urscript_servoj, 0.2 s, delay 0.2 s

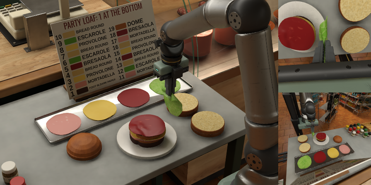R joints 80 12 -9 115 2 53 -1, 50 -430 166, 0 -1 -100, -100 0 0, 3. Torso joints 512. Camera 820 605 1070, -43 -69 -58, -84 53 -1
servoj([1.4040, 0.2170, -0.1602, 2.0009, 0.0401, 0.9185, -0.0092])
rq_move(247)
set_torso([0.512])

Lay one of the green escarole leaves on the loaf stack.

servoj([1.3963, 0.2027, -0.1584, 2.0144, 0.0384, 0.9227, 0.0012])
rq_move(242)
